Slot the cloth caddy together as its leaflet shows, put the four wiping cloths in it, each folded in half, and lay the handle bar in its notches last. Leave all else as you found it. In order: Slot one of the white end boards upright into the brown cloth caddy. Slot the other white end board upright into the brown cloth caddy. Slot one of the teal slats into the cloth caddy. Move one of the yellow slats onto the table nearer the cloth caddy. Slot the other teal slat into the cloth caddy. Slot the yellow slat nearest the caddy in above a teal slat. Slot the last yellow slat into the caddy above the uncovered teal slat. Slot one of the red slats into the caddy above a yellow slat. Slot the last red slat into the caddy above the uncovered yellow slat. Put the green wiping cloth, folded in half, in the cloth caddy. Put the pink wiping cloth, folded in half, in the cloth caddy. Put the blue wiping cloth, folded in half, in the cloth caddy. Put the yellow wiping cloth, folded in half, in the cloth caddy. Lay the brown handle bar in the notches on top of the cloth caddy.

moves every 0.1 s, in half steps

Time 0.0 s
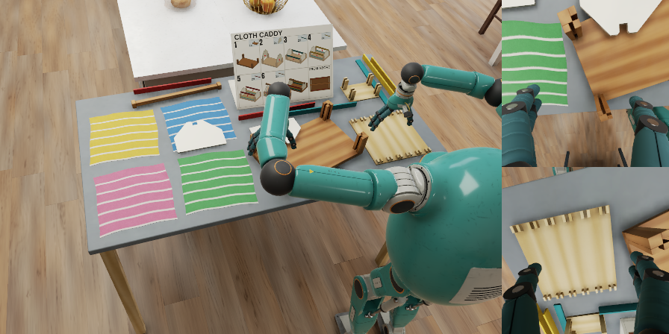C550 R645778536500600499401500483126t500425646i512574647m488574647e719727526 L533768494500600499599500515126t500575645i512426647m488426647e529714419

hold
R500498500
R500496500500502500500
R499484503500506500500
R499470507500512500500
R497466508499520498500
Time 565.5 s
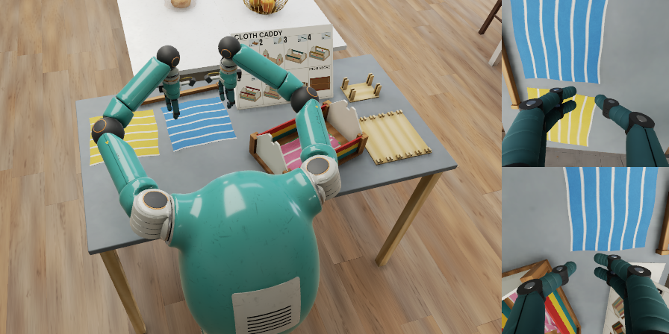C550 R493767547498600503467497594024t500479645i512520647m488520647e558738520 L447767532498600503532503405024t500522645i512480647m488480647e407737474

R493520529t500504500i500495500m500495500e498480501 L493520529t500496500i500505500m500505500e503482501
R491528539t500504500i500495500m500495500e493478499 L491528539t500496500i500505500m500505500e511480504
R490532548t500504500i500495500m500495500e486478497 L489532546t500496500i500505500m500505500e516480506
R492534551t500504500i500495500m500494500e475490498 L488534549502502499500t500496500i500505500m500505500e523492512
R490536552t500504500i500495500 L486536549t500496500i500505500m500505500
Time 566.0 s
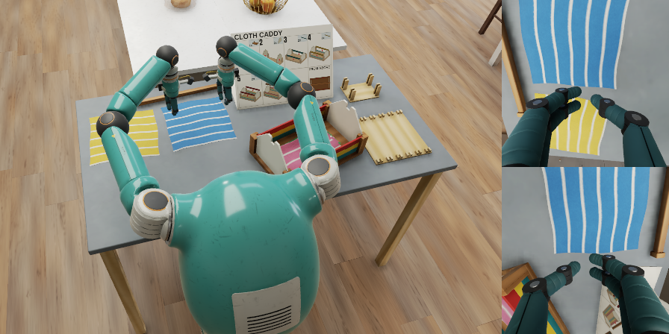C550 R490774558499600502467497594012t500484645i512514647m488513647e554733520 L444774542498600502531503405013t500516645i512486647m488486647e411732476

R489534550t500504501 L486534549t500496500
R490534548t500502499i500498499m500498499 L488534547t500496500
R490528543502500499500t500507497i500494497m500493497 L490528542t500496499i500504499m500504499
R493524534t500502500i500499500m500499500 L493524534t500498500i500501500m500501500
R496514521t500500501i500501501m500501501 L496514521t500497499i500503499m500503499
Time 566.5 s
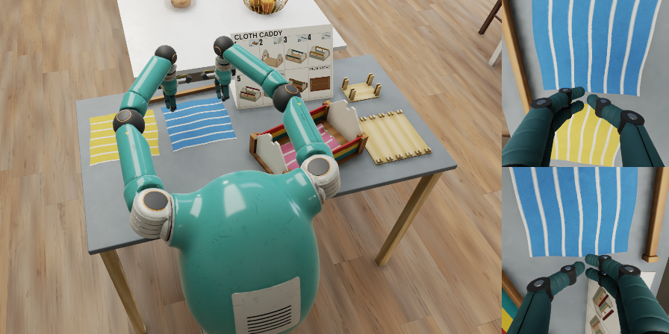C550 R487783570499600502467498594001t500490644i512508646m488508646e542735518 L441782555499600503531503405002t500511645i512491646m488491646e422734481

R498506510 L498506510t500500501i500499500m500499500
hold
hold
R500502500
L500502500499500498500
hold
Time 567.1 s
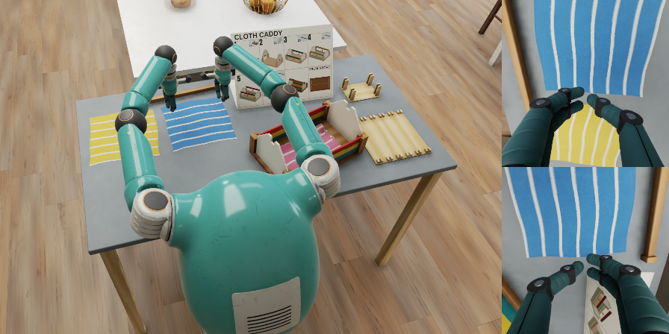C550 R487784571499600503467497594003t500489645i512510647m488510647e541735517 L441783555499600503531503405003t500511646i512490646m488490646e423735482

hold
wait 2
R500498500 L500498500
R501494502 L501494502
R501490502 L503492501
R500490500 L503492501
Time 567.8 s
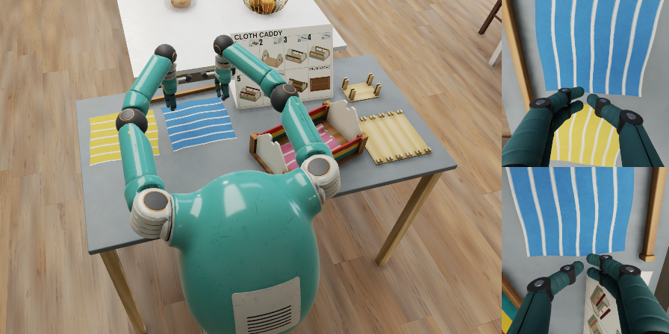C550 R487782571499600503467497594003t500489645i512510647m488510647e541734517 L441782556499600503531503405003t500511646i512490646m488490646e424734482

R500494500 L500494500
hold
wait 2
R500502500 L500502500
R500504500 L500504500
R500514500 L499514503
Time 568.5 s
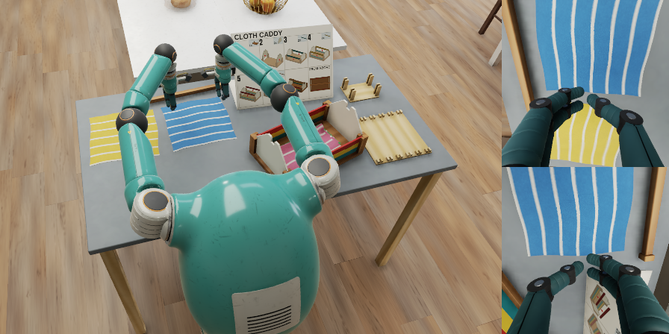C550 R487782571499600503467497594003t500489645i512510647m488510647e540734517 L441781556499600503531503405003t500511646i512490646m488490646e424734482

R498524501 L499526503
R499538503 L499538503
R499544503 L498542501
R499546503 L496544502501500502500
R499544503 L497546503
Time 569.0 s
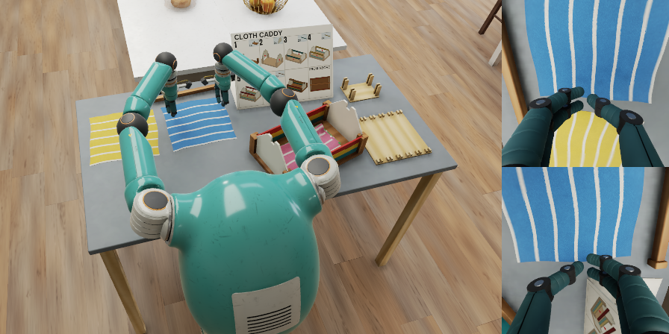C550 R487792572499600503467497594003t500489645i512510647m488510647e540739517 L440791556499600503531503405003t500511646i512490646m488490646e424739482

R499538503 L499538503
R499530503 L500530500
R500518500 L500516500
L500508500
R500502500
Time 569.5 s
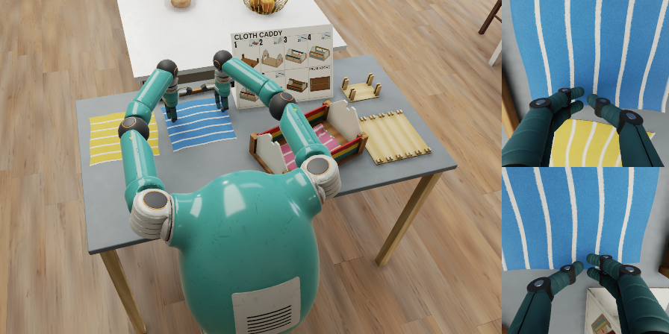C550 R487799572499600503467497594003t500489645i512510647m488510647e540743517 L440798557498600503531503405003t500511646i512490646m488490646e424743482

hold
hold
hold
Lt500511499i500502500m500502500
Lt500516502
Lt500521504
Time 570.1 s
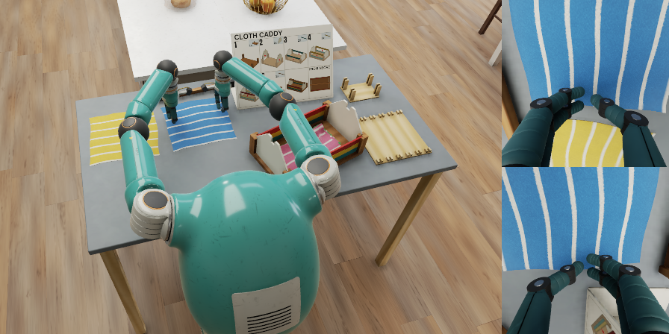C550 R487799572499600503467497594003t500489645i512510647m488510647e540743517 L440798556498600503531503405011t500519646i512491646m488491646e424743482

Lt500521502
Lt500522501
Lt500519499
Lt500519497
Lt500514497
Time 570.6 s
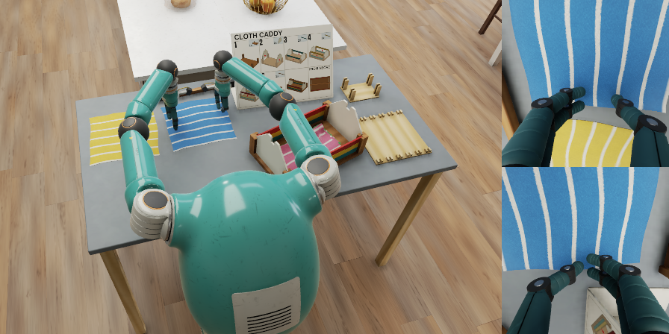C550 R487799572499600503467497594003t500489645i512510647m488510647e540743517 L440798556498600503531503405041t500551648i512492646m488492646e424743482

hold
hold
Rt500489500i500498500m500498500
Rt500486501
Rt500479504
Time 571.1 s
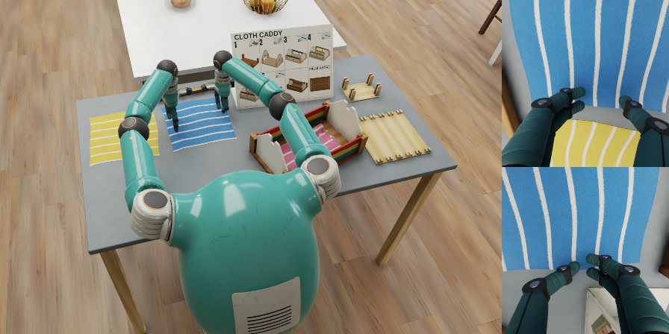C550 R487799572499600503467497594011t500481646i512509647m488508647e540743517 L440798556498600503531503405050t500559646i512492646m488492646e424743482

Rt500479503
Rt500479501
Rt500481499
Rt500482498
Rt500485497
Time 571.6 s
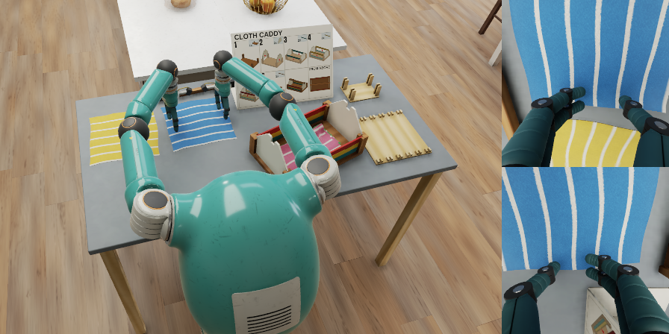C550 R487799572499600503467497594040t500450648i512508647m488508647e540743517 L440798556498600503531503405050t500559646i512492646m488492646e424743482

hold
hold
R498504501 L499504503
R496510500 L499510503
R496512500 L499512503
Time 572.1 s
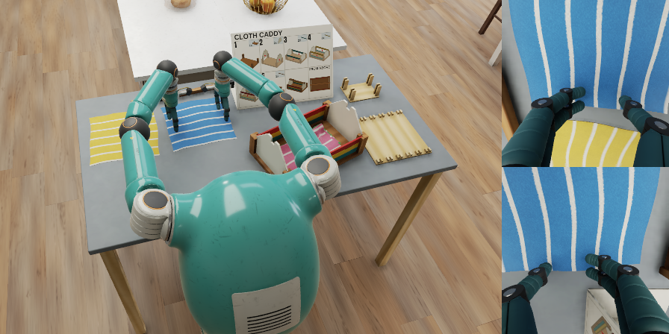C550 R486800572499600503467497594050t500441645i512508647m488508647e539743516 L440799557499600503531503405050t500559646i512492646m488492646e424743482

R496512500 L496512502
R496510500 L498508501
R497508499 L498508501
R500504500
R500502500
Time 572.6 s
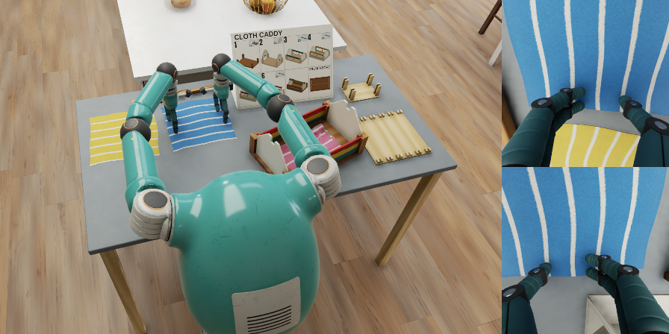C550 R485802572499600503467497594050t500441645i512508647m488508647e538745516 L440801557498600503531503405050t500559646i512492646m488492646e425744482

hold
hold
R500502500 L501502502
R500506500 L501506502
R500510500 L500510500
R498512501 L500512500
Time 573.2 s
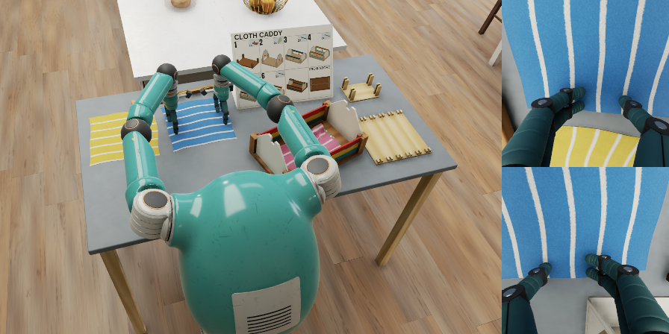C550 R485804572499600503467497594050t500441645i512508647m488508647e538745516 L440803557499600503531503405050t500559645i512492646m488492646e425745482

R498510501 L500512500
R498512501 L500514500
L500514500
hold
R498512501
hold
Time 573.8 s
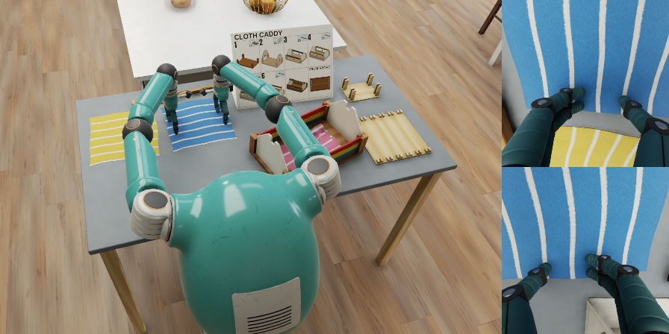C550 R485804572499600502467498594050t500441645i512508647m488508646e537745516 L440803557499600502531503405049t500559645i512492646m488492646e426745483

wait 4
Lt500476500
Lt500477501
Lt500473499
Lt500476498
Lt500478498
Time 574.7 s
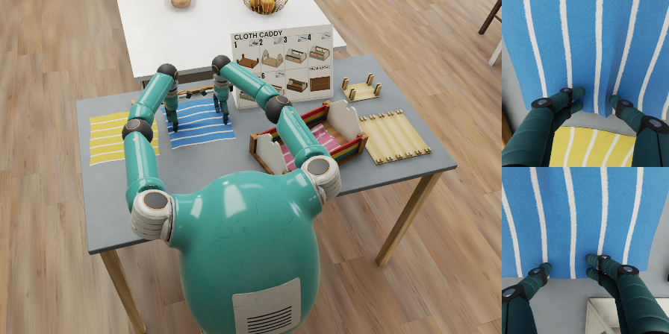C550 R485804572499600502466497594050t500441645i512508647m488508647e537745515 L440803556499600502531502405036t500544646i512492646m488490647e426745483

Lt500481498
Lt500482498
Lt500483498
Lt500484498
Lt500484497
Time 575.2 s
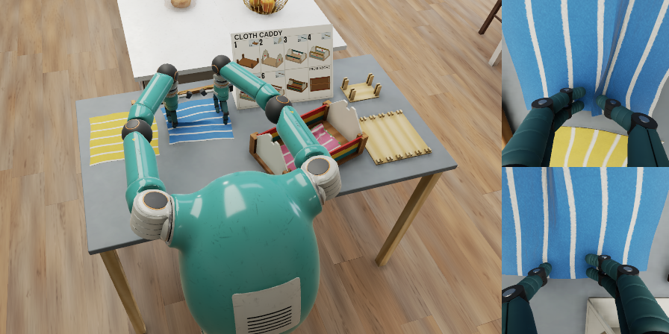C550 R485804572499600502466498594050t500441645i512508647m488508646e537745516 L440803557499600502531503405015t500524644i512492646m488491646e426745482

Lt500484497
Lt500485497
Lt500485496
Lt500484495
Lt500485494
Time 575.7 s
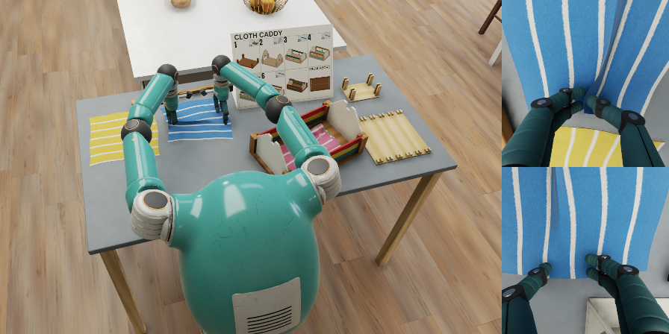C550 R485804572499600502466497594050t500441645i512508647m488508646e537745516 L440803557498600503531504405001t500510643i512491646m488491646e425745482

hold
Rt500510501
Rt500525501
R499512503t500521502
Rt500526499
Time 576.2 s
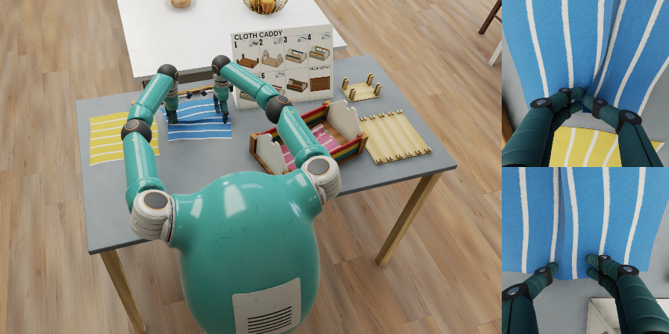C550 R486804571499600501466498594040t500451646i512508647m488509647e537745516 L440803557498600504531504405000t500505642i512490647m488490647e425745482

R499512507t500524498
R500512509503502501500t500523498
Rt500520498
R499512507t500518498
Rt500516498
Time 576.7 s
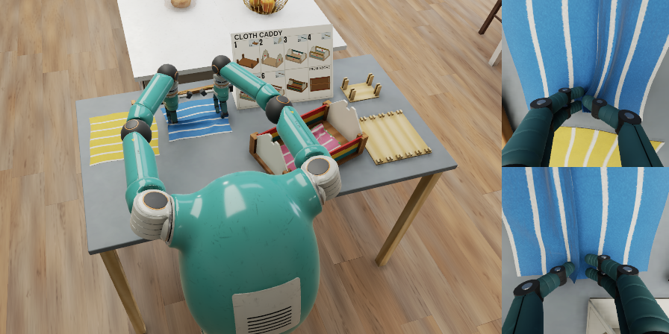C550 R485804571499600502467498594012t500478644i512507646m488507646e537745516 L440803557499600503531504405000t500504642i512490647m488490647e425745482

Rt500515498
Rt500514498
Rt500515497
Rt500515497
hold
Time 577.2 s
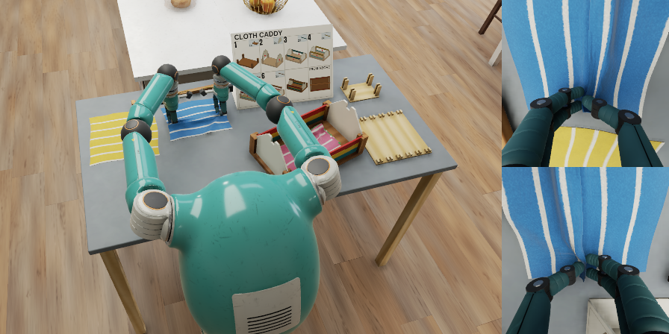C550 R485804571499600503467497594000t500490644i512509647m488507646e537746516 L440803557499600504531504405000t500503641i512490647m488490647e425745482

hold
hold
R502508504t500497501i500496500m500497500 L495512504t500509505i500504500m500501500
Ri500495500m500496500 L495510504i500505500
R501508506i500494500m500495500 L496510502t500508504i500505500
R502508504i500494499m500495500 Li500505500m500499500
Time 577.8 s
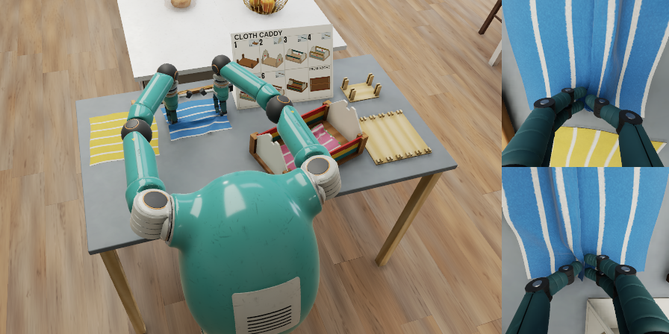C550 R485804572498600503467497594002t500486646i512506647m488505647e537745516 L440803558499600504531504405000t500509645i512494647m488491646e426745482

Ri500496499m500497500 Li500506500
Rt500510496i500492496m500494497 Lt500498499i500504498m500503499
Rt500519492i500486493m500487493 Lt500489495i500510495m500510496
Rt500524488i500481490m500482490 Lt500481490i500516491m500516493
Lt500480489i500517491m500515493
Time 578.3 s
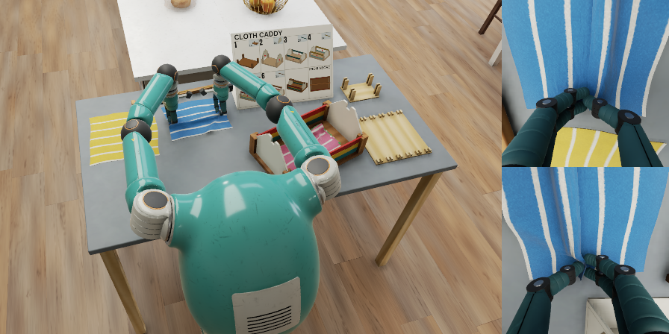C550 R485804572498600503467497594000t500489645i512505647m488504647e537745516 L440803557499600504531504405000t500504643i512498645m488496644e425745482

hold
Lt500484491
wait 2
R504508498 L497506499
R504506498 L497504499i500515492
R504500498 L497498497
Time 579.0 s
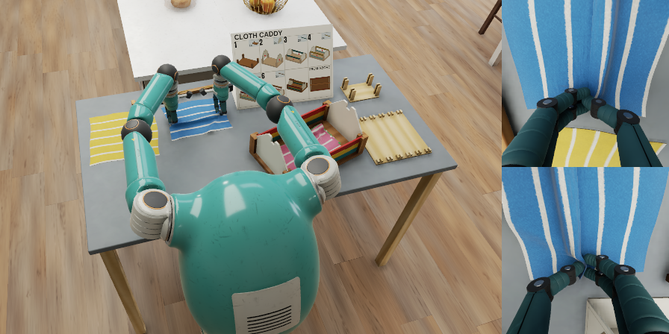C550 R485804572498600503467497594000t500490645i512505647m488504647e538745516 L440803557499600503531504405000t500504643i512499645m488500643e426745482

R503494497 L498492496t500484491
R505486496 L498486494
R505480496i500481490 L498482494
R505480496 L498480494498502501500m500509496
R505480496 L498480494
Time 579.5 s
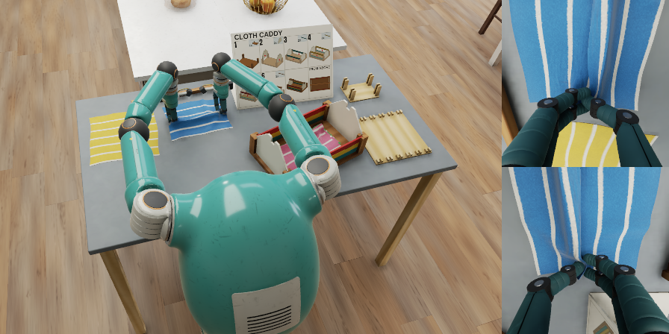C550 R485800571499600503467497594000t500490645i512505647m488504647e540744517 L440800557499600503531504405000t500503643i512500645m488500643e424744482

R505480496 L499480494
R505480496499502498500 L499480494m500509495
R505478496 L498480494t500484490
R503478497 L498480494
R504482498 L498482496
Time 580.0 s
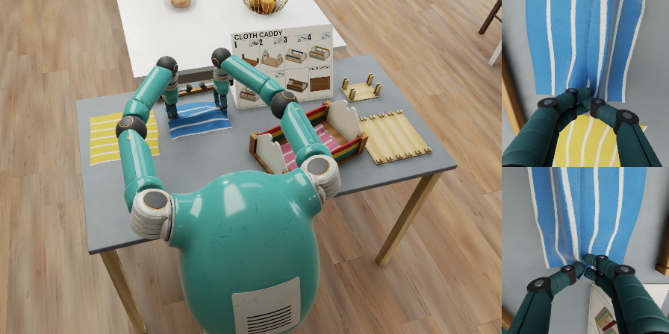C550 R486794569499600503468497595000t500490645i512505647m488504647e541742517 L441793555499600503530503405000t500503643i512500645m488500643e422741482

R504486498 L498486496
R504490498
L497498499
hold
L497500499
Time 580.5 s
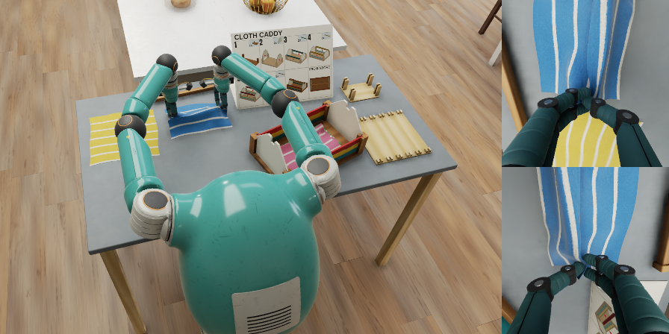C550 R486792569499600502468497595000t500490645i512505647m488504647e542741517 L441791555499600503530503405000t500503643i512500645m488500643e422740481

hold
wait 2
R503508501 L497508499
R503516501 L497516499
R501520502 L498522501
R501522502 L498524501
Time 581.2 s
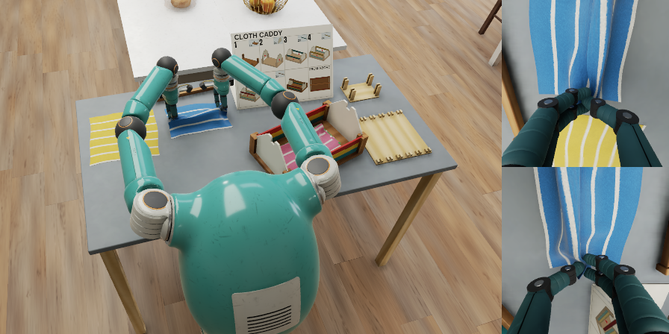C550 R486794569499600502468497595000t500490645i512505647m488504647e542742517 L441793555499600503530503405000t500503643i512500645m488500643e422741481

R502522499 L497524499
R502522499 L497524499
R503520501 L497520499
R501518502 L498518501
R501514502 L498514501
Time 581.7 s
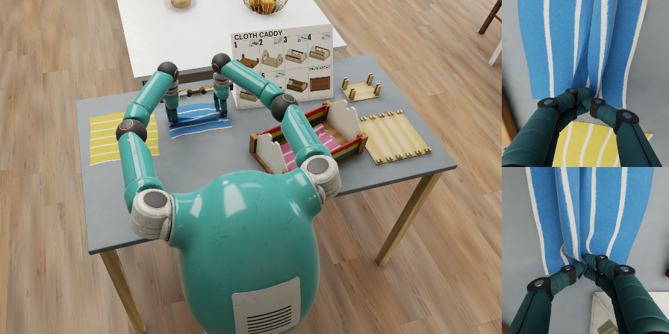C550 R486800569499600502468498595000t500490645i512505647m488504647e542745517 L441799555499600503530503405000t500503643i512500645m488500643e422744481

R503512501 L499512498
hold
hold
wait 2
Rt500515494i500488495m500489495 Lt500490495i500508497m500503499
Rt500485506i500519505m500520505 Lt500520508i500477507m500476508
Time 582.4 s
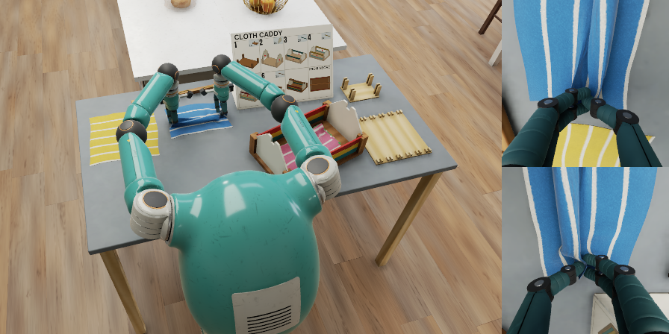C550 R486801569499600502468498595000t500490645i512505647m488504647e542746517 L441800555498600503530503405000t500503643i512499646m488500644e422745481

Rt500448506i500552505m500548506 Lt500554508i500449507m500442508
Rt500438501i500558502m500561501 Lt500569503i500436502m500439505
Ri500545497m500550496 Lt500548497i500448496
Rt500469490i500528493m500530493 Lt500527493i500469493m500472493
Rt500487495 Lt500512495m500484495
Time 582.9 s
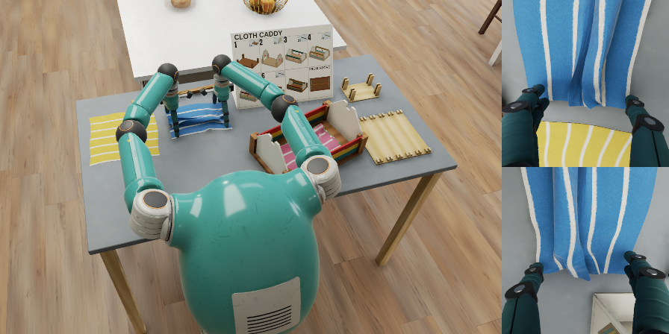C550 R486801569499600502468498595126t500424645i512568649m488570648e542746517 L441800555498600502530503405123t500572647i512430648m488433649e422745481

Rt500496498
Lt500503499
Rt500503501 Lt500501500
R500498500 L500498500t500499500
R500494500 L500494500
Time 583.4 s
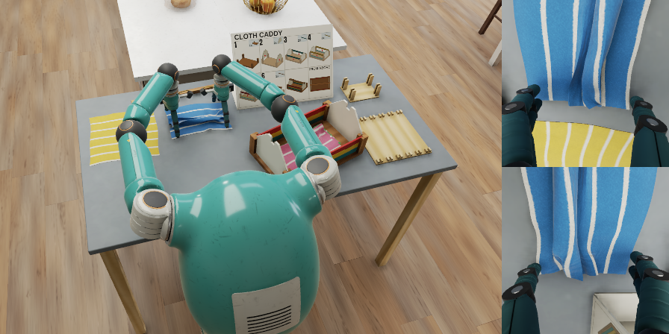C550 R486801569499600502468498595126t500425645i512573647m488573647e542746517 L441800555498600503530503405126t500576645i512426646m488427647e422745481

R500490500 L500492500t500499500
R500490500 L500492500
R500494500 L500494500
hold
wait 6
L500498500
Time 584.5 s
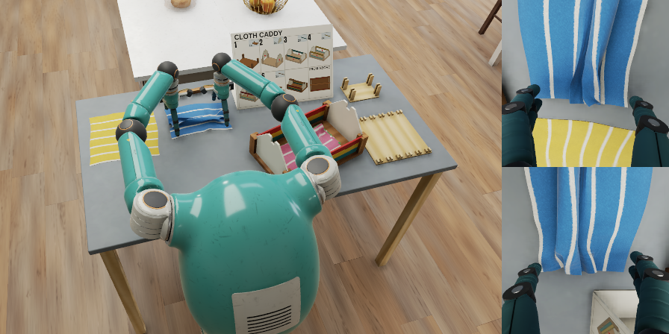C550 R486799569499600502468498595126t500425645i512573647m488573647e542745517 L441799555498600503530503405126t500575645i512426646m488427647e422744481

R500498500
hold
R500496500 L501498502
R499496503502500499500 L499496503
R499496503503500501500 L499496503502502499500
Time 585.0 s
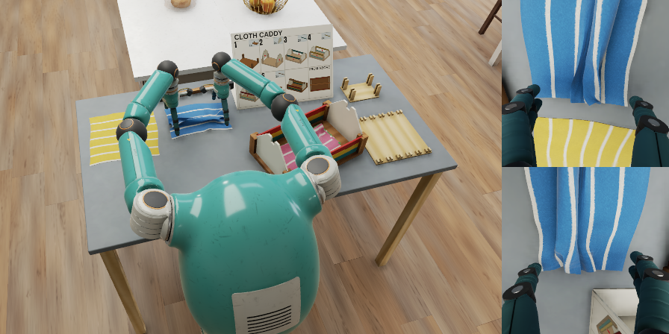C550 R486798569500600503468497595126t500425645i512573647m488573647e542744517 L441798555498600503530503405126t500575645i512426646m488427647e422744481

R498496501 L501496502
R499494503 L499494503503500501500
R497494503503500501500 L500494504
R498496505 L498494505503500501500
R501496506503500501500 L500496504503500501500
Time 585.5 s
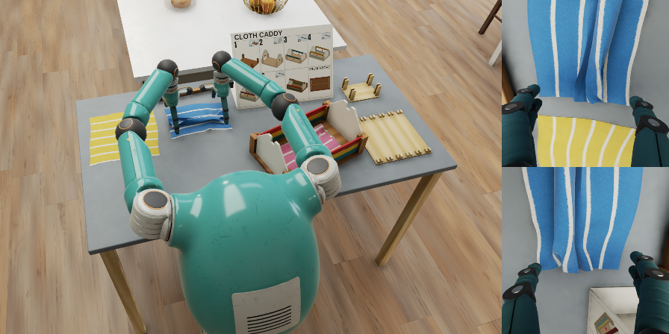C550 R485797570498600505468495595126t500425645i512573647m488573647e542744517 L441796556498600505530505405126t500575645i512426646m488427647e422743481

R498494505504500500500 L498496505504500500500
R498496505504500500500 L499496507504500500500
R496496506503500501500 L499496507503500501500
R497498508503500501500 L499498507503500501500
R497498508503500503500 L499498507504500500500
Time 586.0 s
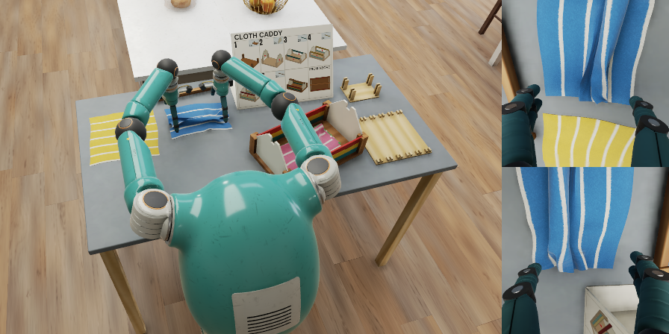C550 R485796572497600508468491594126t500425645i512573647m488573647e542743517 L440795558497600508530509405126t500575645i512426646m488427647e422743481

R499500507503500501500 L498500505
R500500504503500501500 L498500505503500501500
R497500503503500501500 L498500505
R500500504503500501500 L500500504503500501500
R499500503 L500500504
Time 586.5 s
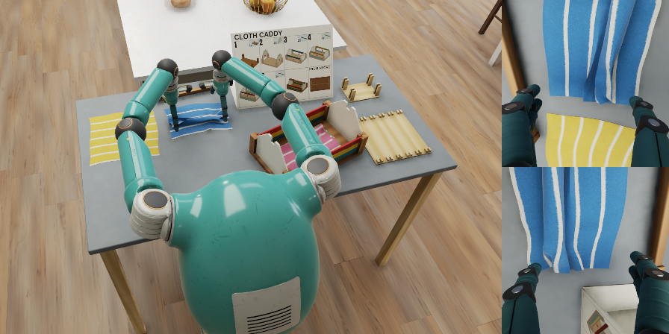C550 R484796574496599511468489594126t500425645i512573647m488573647e542743517 L440795559497599511530511405126t500575645i512426646m488427647e422743481

R499502503502500499500
L499500503
R499500503
L500500500503500501500
L500500500
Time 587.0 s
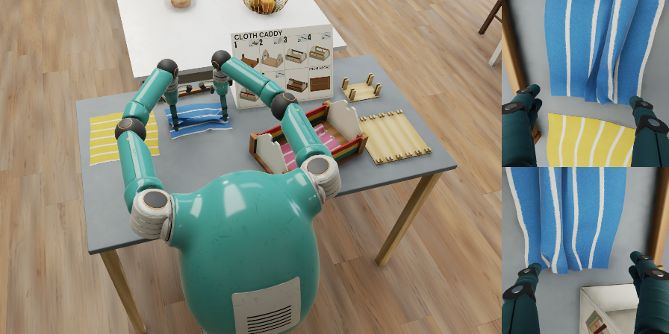C550 R484796574497599511468488594126t500425645i512573647m488573647e542743517 L440795560496599512529513405126t500575645i512426646m488427647e422743481

L498502501500500500500
hold
hold
hold
R502506495 L503506497
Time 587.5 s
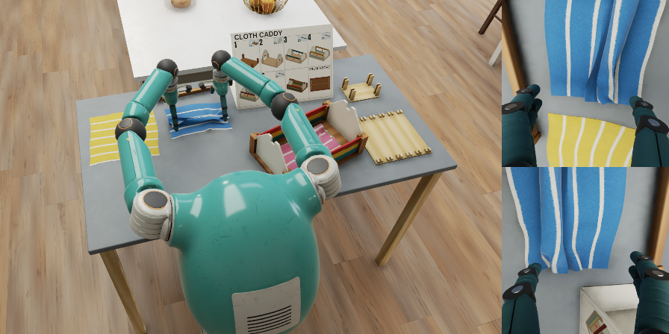C550 R484796574497599511468488594126t500425645i512573647m488573647e542743517 L440796560496599512530512405126t500575645i512426646m488427647e422743481

R504514489 L503512492
R503516488 L501516493
R502514488 L500514496
R502512490 L502512495
R503510492 L502510495
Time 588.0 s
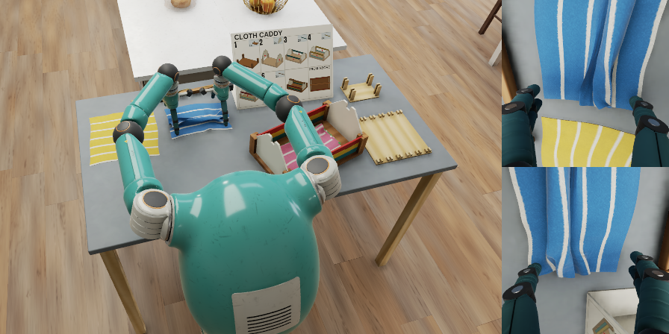C550 R485800571497599511468488594126t500425645i512573647m488574647e546747518 L440799558496599512530512405126t500575645i512426646m488427647e420745480

Re510498502
Le498494501
hold
L498498501
hold
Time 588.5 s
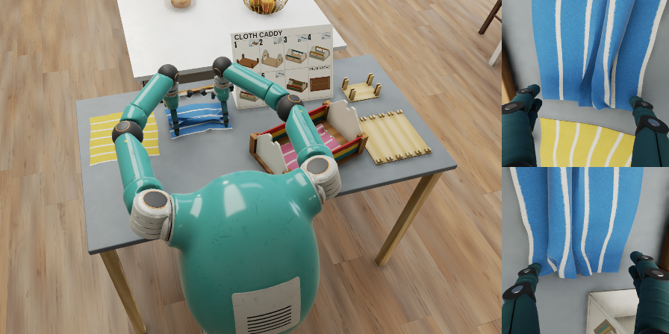C550 R485800571497599511468488594126t500425645i512573647m488574647e547746518 L440800558496599512530512405126t500575645i512426646m488426647e419745480

hold
R500500500 L500500500
R500502500 L500502500
R500504500 L500506500
L500506500
R500504500 L500506500
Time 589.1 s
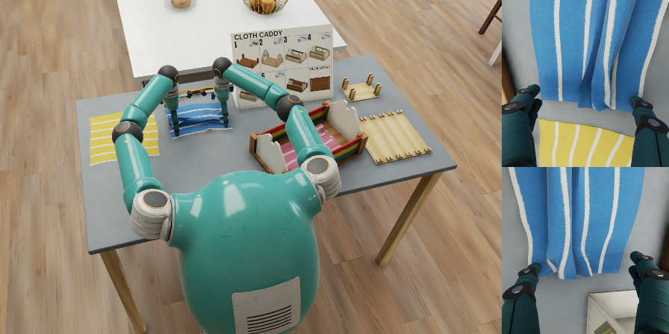C550 R485801571497599511468488594126t500425645i512573647m488574647e547746518 L440801558496599512530512405126t500575645i512426646m488426647e419746480

R500504500
R501504502 L498506501
R501504502
hold
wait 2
R499504498 L502504499t500499501
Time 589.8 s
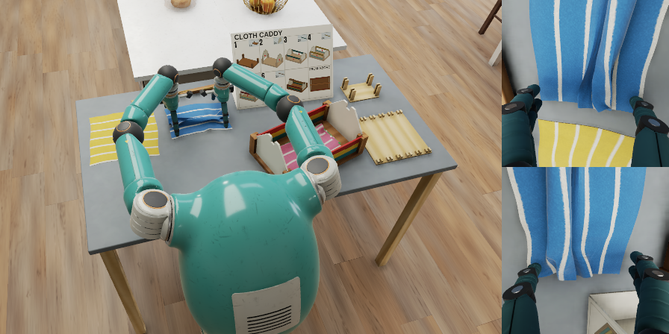C550 R485802571497599511468489594126t500425645i512573647m488574647e546747518 L440801558497599511530512405126t500576645i512426646m488426647e420746480

R502504495 L502506495
R504504489 L504506489
R505504482 L504506485
R507506480 L505508481t500503499
R507506480t500497499 L506508478
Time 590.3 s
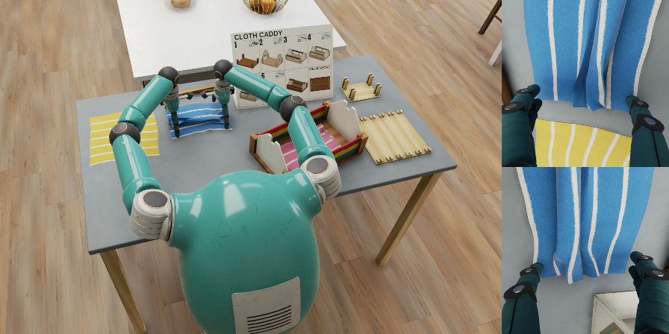C550 R486802568497599511468488594126t500428647i512573647m488574647e550748519 L441801555496599511530512405126t500570648i512426646m488426647e416746479

R507506480 L506508478t500506497
R508506477t500494498 L506508478t500508497
R508506477t500493498 L506510478t500509496
R508508477t500493497 L506508478t500509496
R508508477t500493497 L506508478t500508496
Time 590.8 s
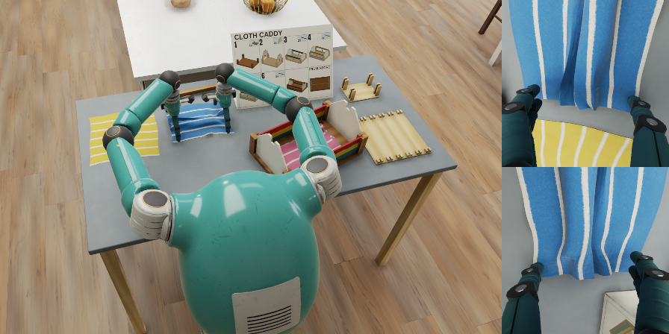C550 R488801563496599511468488594126t500428647i512573647m488574647e555749519 L442801550496599511530512405126t500573646i512426646m488427647e412748476

R508506477t500492496 L507508480t500507497
R508506477 L507506480
R508506477t500493497 L506506478
R506504478 L506508478
R507504480t500498499 L506508478
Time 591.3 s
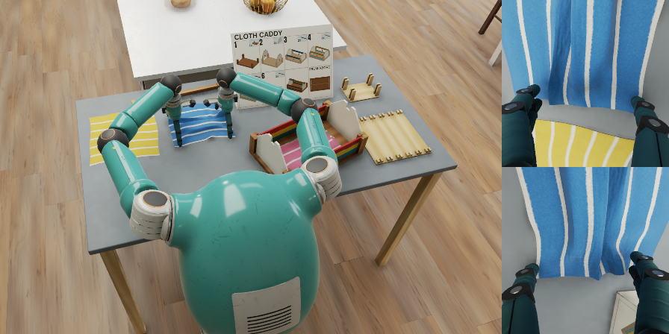C550 R490802557497599511468488594126t500422644i512573647m488574647e560751519 L444801545496599512530512405126t500577645i512426646m488426647e408749474

R508506479 L506508478t500503499
R508506477t500499500 L506508478
R508506477t500499500 L508510477
R508508477 L506510478
R508508479t500498499 L506510478
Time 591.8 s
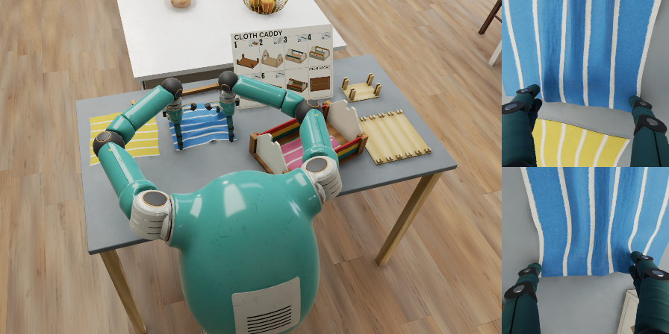C550 R491801552496599511468488594126t500425646i512573647m488574647e563752519 L445801541497599511530512405126t500574646i512426646m488426647e405749472

R508510477 L508510477
R508510477 L506510478
R507508480t500493497 L505510482
R505508487t500492497 L503510488
Rt500491496 L502508490
